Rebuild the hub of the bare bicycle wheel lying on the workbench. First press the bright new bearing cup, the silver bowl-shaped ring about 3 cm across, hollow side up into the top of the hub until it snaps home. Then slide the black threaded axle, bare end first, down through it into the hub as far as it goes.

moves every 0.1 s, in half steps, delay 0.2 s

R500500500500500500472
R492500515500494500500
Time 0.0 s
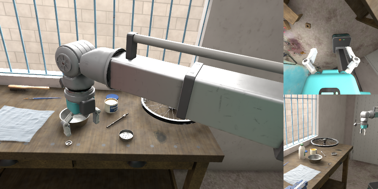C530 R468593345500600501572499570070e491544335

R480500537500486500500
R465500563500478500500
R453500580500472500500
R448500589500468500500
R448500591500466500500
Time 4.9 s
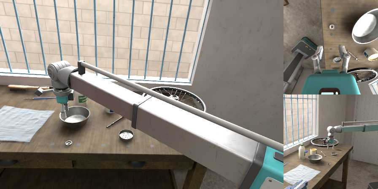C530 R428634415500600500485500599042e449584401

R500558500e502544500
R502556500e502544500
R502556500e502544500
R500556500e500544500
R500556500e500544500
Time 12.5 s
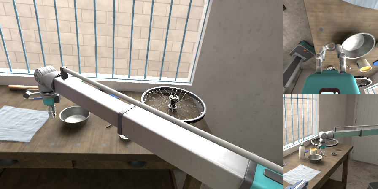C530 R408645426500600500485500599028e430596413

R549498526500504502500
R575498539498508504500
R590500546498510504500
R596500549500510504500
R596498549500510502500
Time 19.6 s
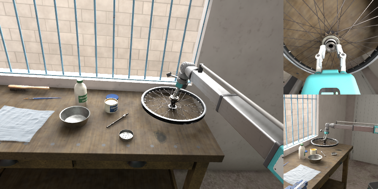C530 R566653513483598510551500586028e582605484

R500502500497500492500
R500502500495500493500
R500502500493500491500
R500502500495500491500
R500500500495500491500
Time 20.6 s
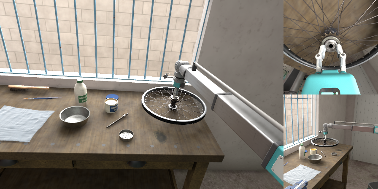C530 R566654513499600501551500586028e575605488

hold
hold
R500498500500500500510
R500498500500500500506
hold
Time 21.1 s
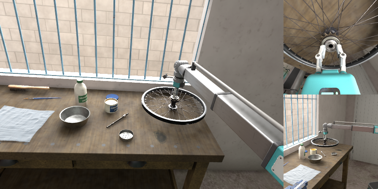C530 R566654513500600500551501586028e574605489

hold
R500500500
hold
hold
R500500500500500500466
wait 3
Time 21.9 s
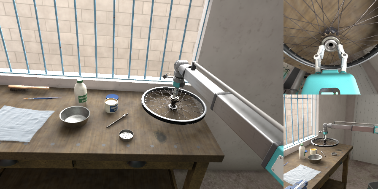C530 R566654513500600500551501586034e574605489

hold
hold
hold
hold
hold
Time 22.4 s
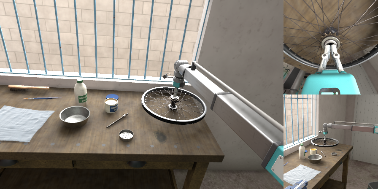C530 R566654513500600500551501586000e574605489

hold
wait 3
R500502500
R500504500
R500506500
R500506500
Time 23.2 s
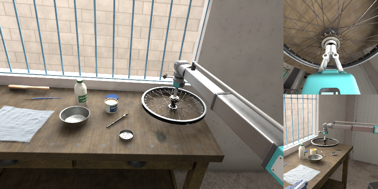C530 R566654513500600500551501586000e574605489

R500508500
R500510500
R498512500
R498514502
R498516502
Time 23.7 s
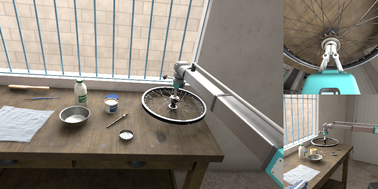C530 R566655513499600500551500586000e574607489

R499506506e500498500
R497510508e500500500
hold
hold
hold
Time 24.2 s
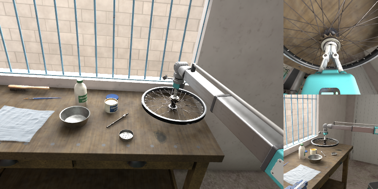C530 R566656513499600500551500586000e574608490

R498504504
R498492504e500486500
R498476504e500470500
R500458500e500460502
R502456496e500462500
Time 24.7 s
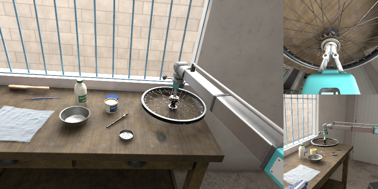C530 R566656514500600499551501586000e574607489

R500468498e500478500
R500486500e500492500
Re502504500
hold
hold
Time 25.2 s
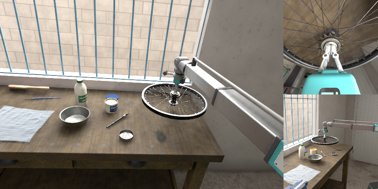C530 R566648514500600499551501586000e574599490

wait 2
R500498498e500508500
R500500498e500508500
R500502498e502510500
R502502498e502512500
R502502498e502512500
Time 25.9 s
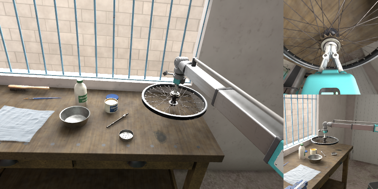C530 R566649514500600499551501586000e574600490

R502504498e502514500
R500506498e500514500
R500506498e500516500
R500506498e500514500
R502506498e502516500
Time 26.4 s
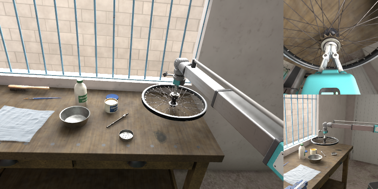C530 R566651514500600499551501586000e574602490

R502506498e502516500
R502506498e502514500
R500504498e502516502
R500504498e500514500
R500504498e500512500
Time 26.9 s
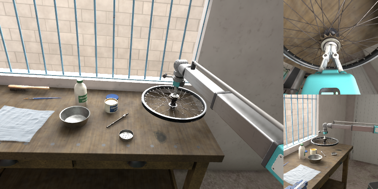C530 R566653514500600499551501586000e574604490

R502502498e502512500
R502500498e502510500
Re502508500
R500498498e500508500
Re500506500
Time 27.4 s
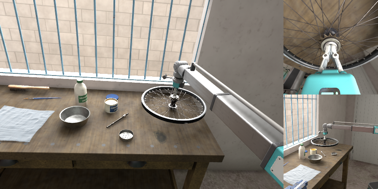C530 R566655514500600499551501586000e574606490

hold
hold
R502496498500476502500
R502496498500462502500
R502496498500490500500
R500498498500530498500
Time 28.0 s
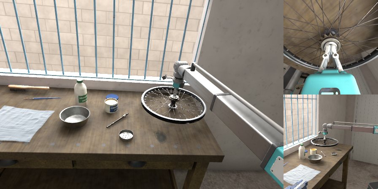C530 R566655514499600499541501591000e574606490

R500498498500532500500
hold
hold
hold
hold
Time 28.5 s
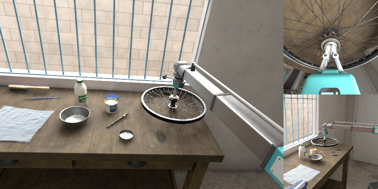C530 R566655514499600499551501586000e574606490

R502500498e500508500
R502502498e500512500
R500502498e500512500
R500500498e498510500
Re500508500
R500492500500500500500
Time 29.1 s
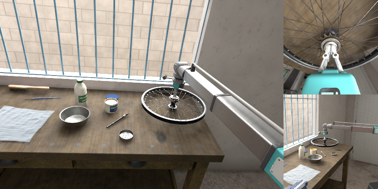C530 R566656513499600500551501586000e574607490

hold
hold
hold
hold
hold
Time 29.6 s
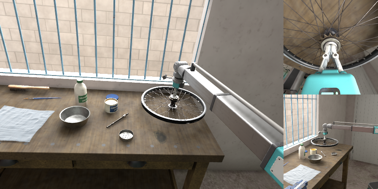C530 R565655514499600500551501586000e574606490

R502500498e500510500
R502504498e500512500
Re500512500
hold
R500500500e500506500
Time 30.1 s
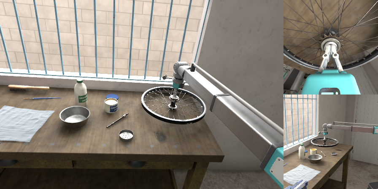C530 R566656513499600500551501586000e574607490

Re500506500
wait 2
R500500500502500504500
R500500500507500509500
R500498500510502513500
R500498500510502515500
R500496500507500511500
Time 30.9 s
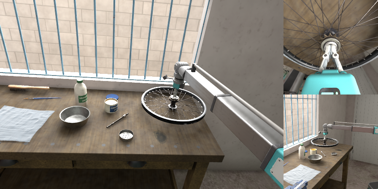C530 R566656513497600502551500586000e575607489

hold
R500498500500500504500
hold
hold
R500498498494498501500
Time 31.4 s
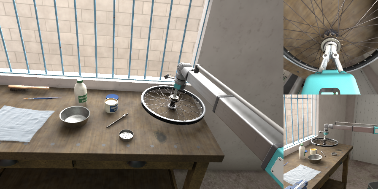C530 R566656513489599506551500586000e579607486

R500498500486498500500
R502498500484498500500
R502498500486500502500
R502498498488500503500
R500498500490500503500
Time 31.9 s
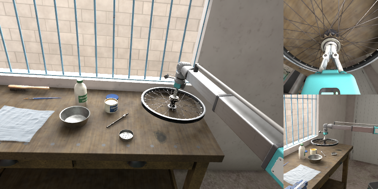C530 R566656514489599498550507586000e579607490

hold
hold
hold
R500500498506500497500
R500500498513500494500
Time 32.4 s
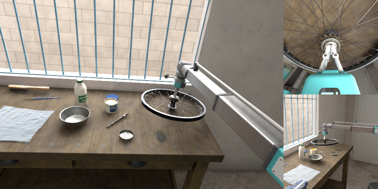C530 R566656514488599492550513586000e579607493

R500502500515502492500
R500500500511502493500
R500500500505500495500
hold
R502498498500500500500
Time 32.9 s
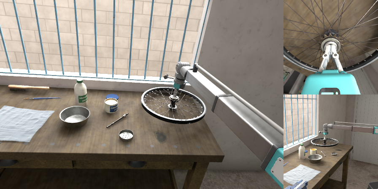C530 R566656513494600502551501586000e576607488

hold
hold
hold
R500500500e500508500
R500502500e500510500
R500504500e500510500
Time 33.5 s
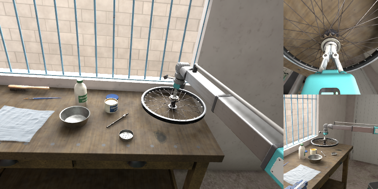C530 R566656513494600503551501586000e577607488

Re500508498
R500504500
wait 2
R500504500505500495500
R500504500511502493500
R500502500515502490500
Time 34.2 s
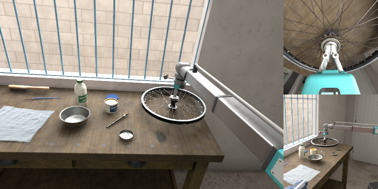C530 R566656513494600503551500586000e577608488

R498500502515500490500
R498500502513500492500
R500498502509500495500
hold
R500500502504500498500
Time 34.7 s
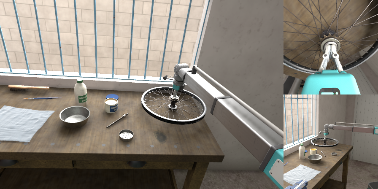C530 R566656513500599514551488585000e574608482

hold
hold
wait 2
R500504500e498508496
Re498510498
hold
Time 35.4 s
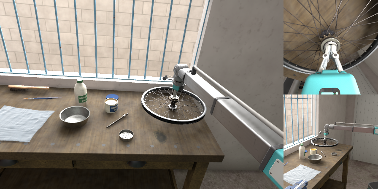C530 R566656513501599516551486585000e573608482

hold
R498502504505502495500
R498500502509502491500
R498498502509500489500
R498498502509500491500
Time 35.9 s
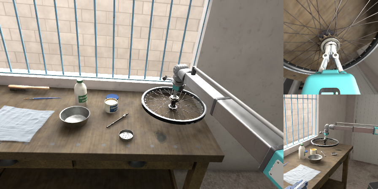C530 R566656513504598519551482584000e572608480

R498498502507500493500
R498498502503500496500
hold
hold
R498506502500500500500e498506500
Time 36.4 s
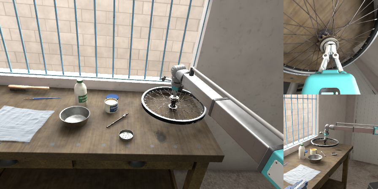C530 R566655513510597524550475583000e570608478

hold
R500502502
hold
hold
hold
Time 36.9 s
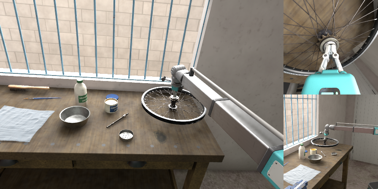C530 R566656513510597524550474583000e570609478

hold
hold
R500498502
R500492502
R500490500
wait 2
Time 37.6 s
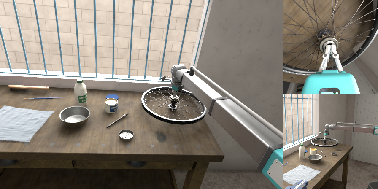C530 R566655513510597524550475583000e570608478

hold
R498496500
R500486500e498486500
R500474500e500474500
R500468500e500468500
R500476500e500476500
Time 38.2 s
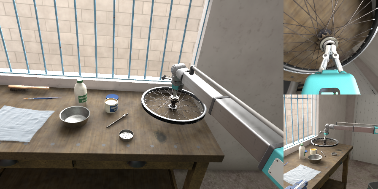C530 R566652513510597524550475583000e570604478

hold
hold
hold
hold
R483500492498492500530
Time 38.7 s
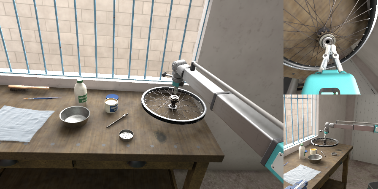C530 R566649513510597524550475583000e570601478

R462500484494482499500
R443502477492474499500
R434504472492468501500
R432502470490466501500
R430502468490466501500
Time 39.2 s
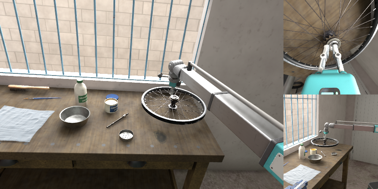C530 R556649509507598520537478591016e561601475

R432502470490466501500
R432502470490466501500
R434500470492466501500
R432500468492466501500
R432500468490466503500
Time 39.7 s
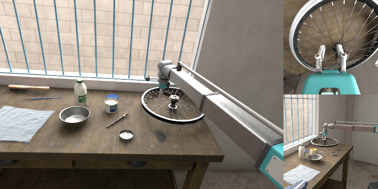C530 R539650502501599513509487599030e550601472

R434500470490466503500
R436500469492466503500
R436500467492466503500
R436498467493466505500
R436498467493466505500
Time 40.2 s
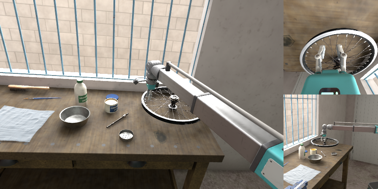C530 R521650493497600505477494597030e535601469

R438498467493466505500
R436500467493466505500
R438500469495466505500
R438498467495466505500
R438496467493466507500
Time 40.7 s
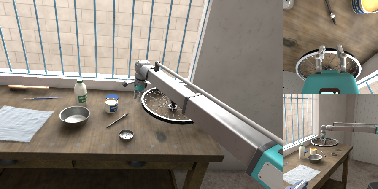C530 R503650484493600496447499585030e521601465

R442496469493466507500
R453496473495472505500
R466496482497482504500
R483498490498492502500
hold
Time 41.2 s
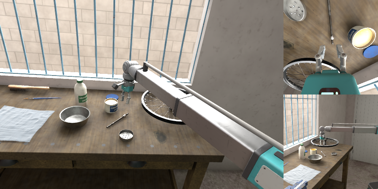C530 R486649475490599487422500563030e506601461

hold
hold
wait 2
R500508500e500510502
R500524500e500526502
R500540500e500538500
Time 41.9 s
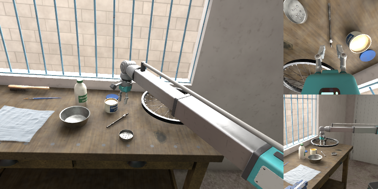C530 R485650475490599487421500561030e505601461

R500552500e500544500
R500558500e498544498
R500554500e500544498
R500556500e500544500
R500554500e500544500
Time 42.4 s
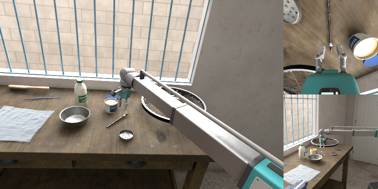C530 R485661475490599487421500561030e505611461

R500544500e502544502
R500530498498498502500e502530502
hold
R502496500500500500500
hold
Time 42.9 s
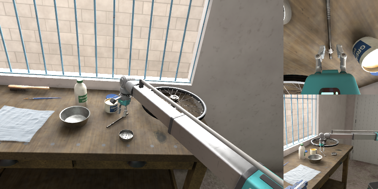C530 R485671475489598486421500561030e505623461

hold
hold
R500504500
R500516500e500518500
R500530500e500530500
R500532500e500532500
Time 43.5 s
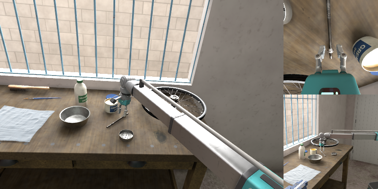C530 R485671475490599486421500561030e505623461

R500520498e500522500
R500506498
hold
hold
hold
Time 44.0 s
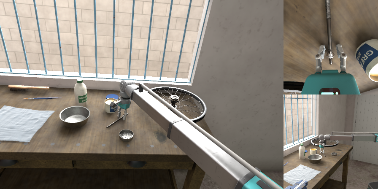C530 R485677474490599486421500561030e505629461

R500500500500500500470
hold
hold
hold
hold
